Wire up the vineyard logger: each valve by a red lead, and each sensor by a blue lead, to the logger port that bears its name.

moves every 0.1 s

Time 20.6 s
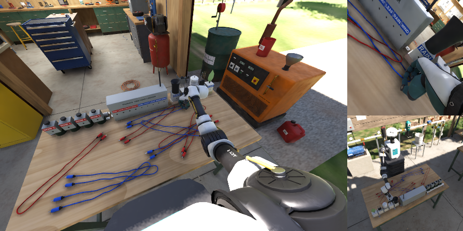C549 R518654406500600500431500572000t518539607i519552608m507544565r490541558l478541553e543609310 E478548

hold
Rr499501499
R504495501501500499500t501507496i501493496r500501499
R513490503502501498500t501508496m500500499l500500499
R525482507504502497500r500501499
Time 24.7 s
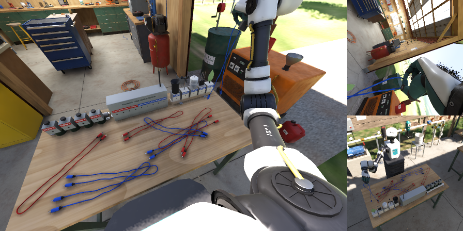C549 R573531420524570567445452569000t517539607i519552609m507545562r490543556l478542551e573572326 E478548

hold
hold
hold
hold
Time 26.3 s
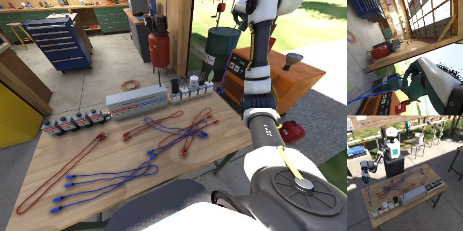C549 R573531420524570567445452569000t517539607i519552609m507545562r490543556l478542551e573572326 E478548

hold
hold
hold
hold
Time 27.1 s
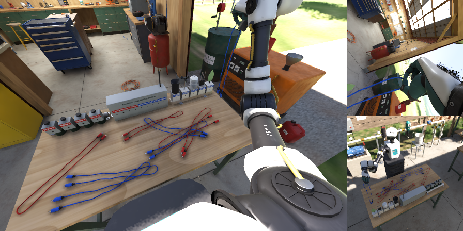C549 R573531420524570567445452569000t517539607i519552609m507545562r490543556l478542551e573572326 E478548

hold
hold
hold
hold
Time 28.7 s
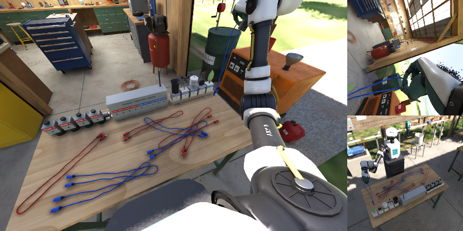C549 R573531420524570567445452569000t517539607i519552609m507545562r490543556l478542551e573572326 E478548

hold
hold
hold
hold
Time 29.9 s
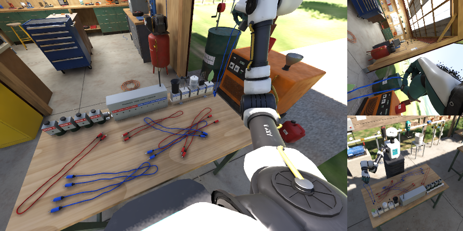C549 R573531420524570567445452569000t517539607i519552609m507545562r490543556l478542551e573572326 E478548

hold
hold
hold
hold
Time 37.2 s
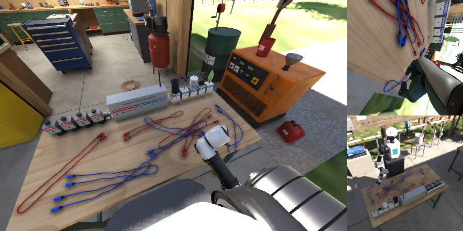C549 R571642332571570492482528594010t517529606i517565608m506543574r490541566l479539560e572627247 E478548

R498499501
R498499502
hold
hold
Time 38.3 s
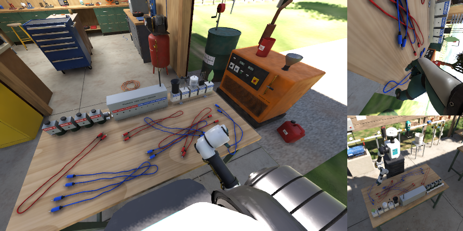C549 R571643333571570492482528594050t519504625i514595626m506543574r490541566l479539560e572627248 E478548

Rt497485499i501511498
Rt498493498
hold
R499498500t499506501i500495501
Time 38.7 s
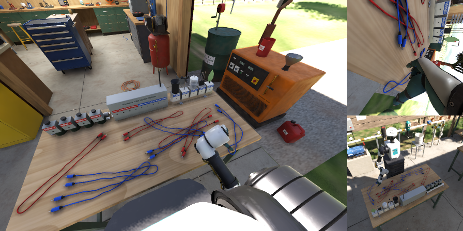C549 R571643333571570492482528594070t515489623i515605624m506543574r490541566l479539560e572627248 E478548

R499488500t500512501i500488501
R498478500t500514501i500488501
R498478500t500511500i500492500
Rt500510499i500491499
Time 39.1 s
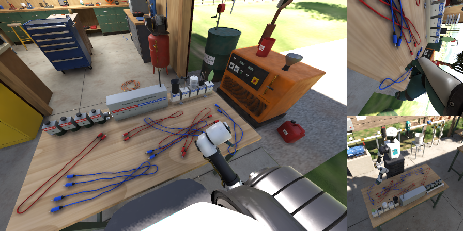C549 R571637333571570493482528594048t515504625i515591626m506543574r490541566l479539560e573627251 E478548

Rt500511500i500490500
Rt500512500i500490500
Rt500512500i500488500
Rt500509500i500489500 B500501501
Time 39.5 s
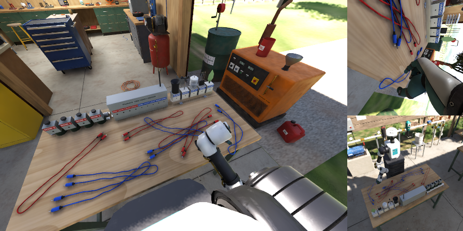C549 R571636333571570492482528594026t515518624i515576626m506543574r490541566l479539560e573627251 E478548

Rt500508500i500487500 B499505505
Rt500509500i500494500 B498514513
Rt500508500i500494500 B497524522
Rt500504500i500496500 B496534531
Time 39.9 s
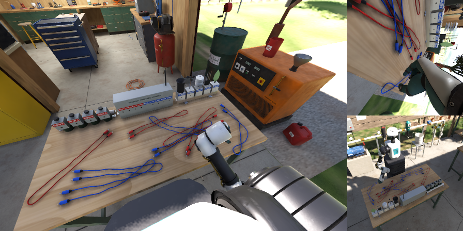C549 R570637332571570492482528594012t515528625i515567626m506543574r490541566l479539560e572627250 E478548

Ri500496499 B494542539
Rt500505498i500491498m500500499r500500499l500500499 B493549546
Rt500501500i500499500m500501500r500500501l500499500 B492555551
B491559555
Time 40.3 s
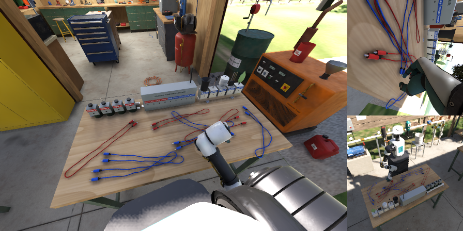C549 R571636332571570492482528594007t515530624i516562625m506544574r490541566l479539559e575627250 E478548

Rm500500501 B489562558
B489563560
R499498499l500501500 B489563559
B490560557
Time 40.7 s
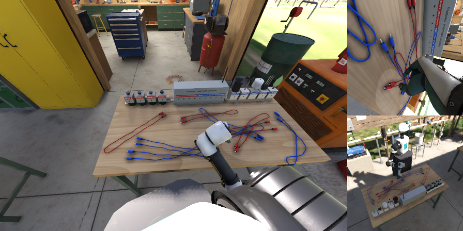C549 R571636333571570492482528594009t515529625i516564626m506544575r490541566l479539560e577627251 E478548

B491557554
B492551549
B493545542
B495537535
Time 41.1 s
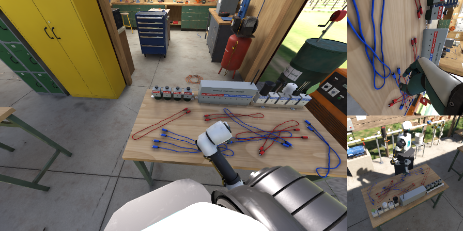C549 R572636333571570492482528594009t515529625i516564626m506544575r490541567l479539560e577626251 E478548

B497528526
B498519518
B499509509
hold
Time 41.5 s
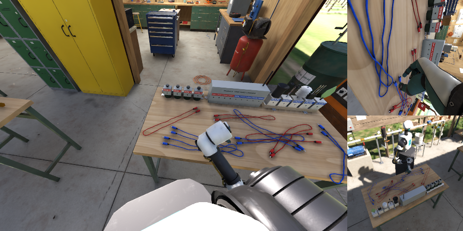C549 R572636333571570493482528594009t515529625i516564626m506544575r490541567l479539560e575626252 E478548

hold
hold
hold
hold
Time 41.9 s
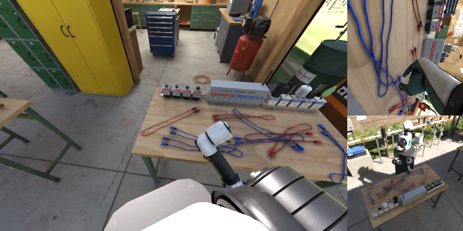C549 R571636333571570492482528594009t515529625i516564626m506544575r490541567l479539560e573627251 E478548

hold
hold
hold
R493499510500499500500
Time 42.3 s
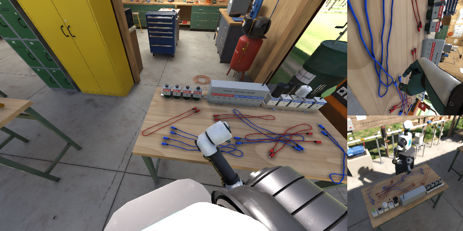C549 R571636333571570492482528594009t515529625i516564626m506544575r490541567l479539560e573627251 E478548

R485499522501498500500
R475499536502497500500
R470500544503496500500
R466500550504495500500
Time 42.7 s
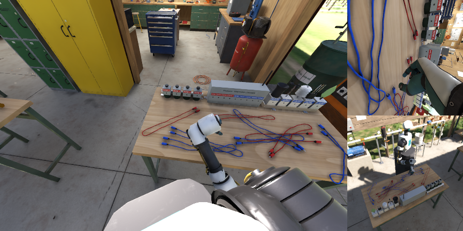C549 R562637347571570497478526594009t515529625i516564626m506544575r490541567l479539560e558631260 E478548

R465500553505493500500
R465499554506492501500
R465499554507491501500
R465500553508490502500
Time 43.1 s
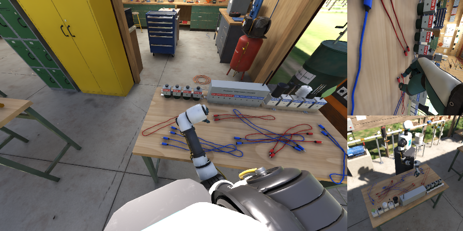C549 R549637368570571509468519593009t515529625i516564626m506544575r490541567l479539560e542631272 E478548

R465500552508489502500
R466500552509488502500
R467501552509488502500
R471505548509488502500
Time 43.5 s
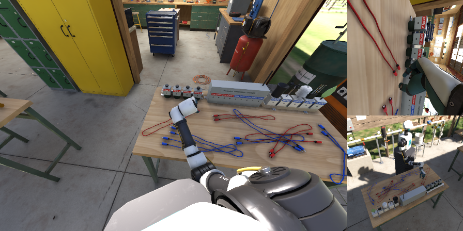C549 R535638389566571527455508589009t515529625i516564626m506544575r490541567l479539560e533627282 E478548

R477508543509489503500
R487513533507491502500
R497516522505494502500
R502512510
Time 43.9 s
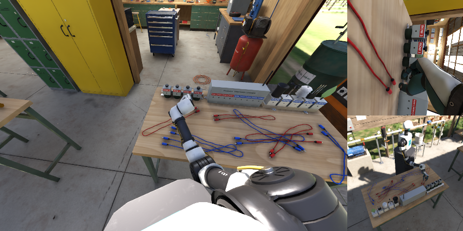C549 R531643401561569539446501584009t515529625i516564626m506544575r490541567l479539560e532624288 E478548

hold
R500500499
hold
hold
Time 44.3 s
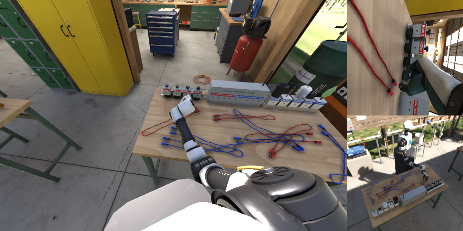C549 R531644402560570539445500584009t515529625i516564626m506544575r490541567l479539560e533624288 E478548

R505505502500501500500
R509512505500502500500
R513517507500503500500
R512516508500503500500
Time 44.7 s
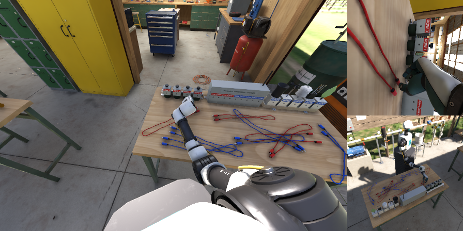C549 R534649404561570538448500585009t515529625i516564626m506544575r490541567l479539560e535624289 E478548

R509512505
R504506503
R501503501
R499503501
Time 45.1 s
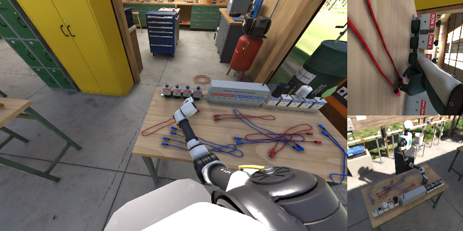C549 R536653405561570537448500586009t515529625i516564626m506544575r490541567l479539560e536623291 E478548

R499504500
R498504501t500506500i500494500
R499502500
R499501499500501500500t500506500i500494500
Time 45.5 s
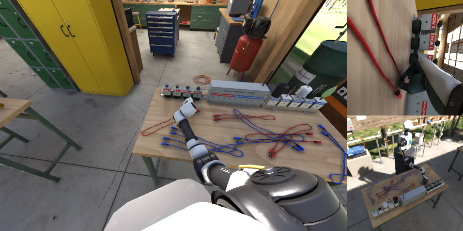C549 R536654406561570537448500586004t515533625i515560626m506543575r490541567l479539560e535623292 E478548

Rt500506500i501493500
Rt501504499i501494499r500500499
Rt501510497i502489496m500500498r500500498l500500498
Rt502516494i503483493m500500497r500500497l501500497
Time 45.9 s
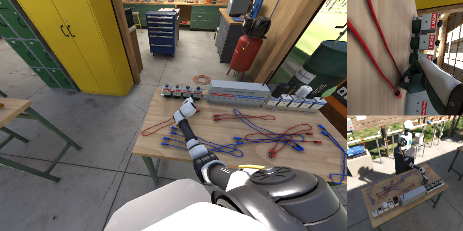C549 R536654406562569537449499586001t515535625i516559626m506544574r490541565l478539559e535623291 E478548

Rt502517493i503482492m500500497r500500497
Rt502518494i504480493m500500497r500500497l501501497
Rt502517494m500500497r500500497
Ri503481493m500500497r500500497l500500498
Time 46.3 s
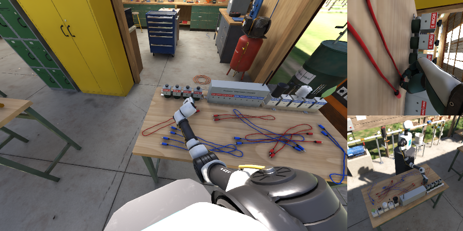C549 R536653407562569537449499586000t515536624i518559627m506544570r490541561l479540555e535623292 E478548

R500502497m500500497r500500497l500500498
R500501497
R500495498t503517494m500500497r500501497l500501498
R500490498
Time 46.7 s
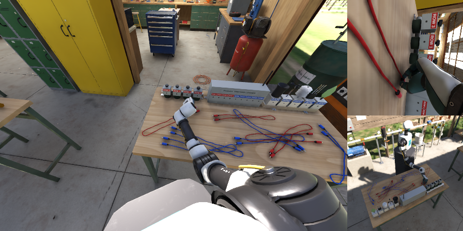C549 R536653406562570536449500586001t515535624i516558626m506544567r490541558l479541553e535623291 E478548

R497480499500498500500t503515495i503483494m500500497r500501498l500501498
R492474500500495500500t502510497i502488496m500500497r499501498
R483475502500487500500t501508498i501490497m500501498l500501499
R475481503500480500500i502490497
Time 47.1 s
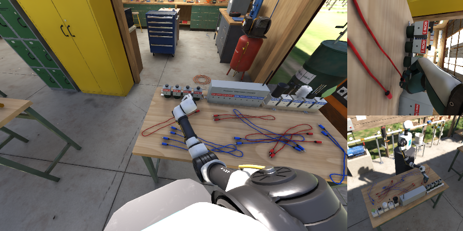C549 R533646406559570541443500582002t515535625i516558626m506544564r490542556l478541551e535623292 E478548

R469487504501474500500r500501500
R468490504501472500500t501512497i502489496
R468492504500471500500t502513496i502487495
R468491505500471500500t502515495i502486495m500500499
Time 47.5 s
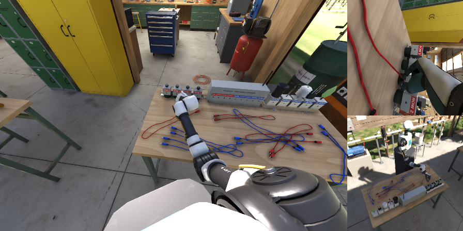C549 R519642409538569561415500553002t515534625i516558626m506545564r490543556l478542551e535622292 E478548

R468492506500471500500t502517494i503484494
R468492508500472500500t502518494i503483494
R472494513500474500500t502518494i503482493
R478496518500478500500r500501499
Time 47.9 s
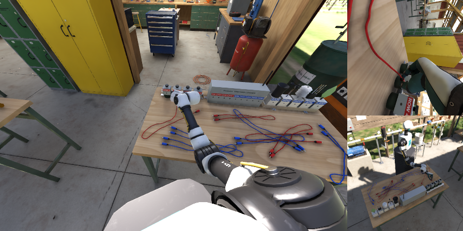C549 R507640414515569571402501521001t516535625i518558626m506545563r490543556l478542551e536619299 E478548

R487499521500486501500
R495500520
R499500513t502516495i499484494
Rt502511497i498489496
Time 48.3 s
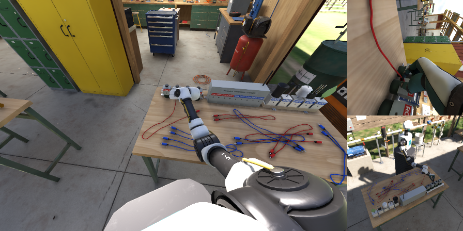C549 R504641421509569571401500512002t515535625i517558626m506545563r490543556l478542551e536612307 E478548

Rt502509497i499491497
Rm500500501r500499500
Rr500499501
hold
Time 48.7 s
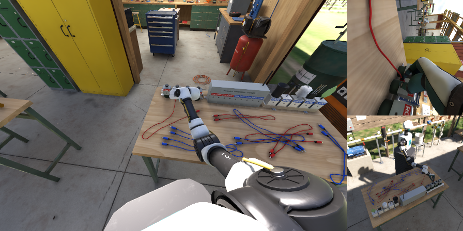C549 R504641421509569571401500512002t516534625i516558626m506545563r490542557l478542551e536612307 E478548

hold
R500498498
hold
R500498497
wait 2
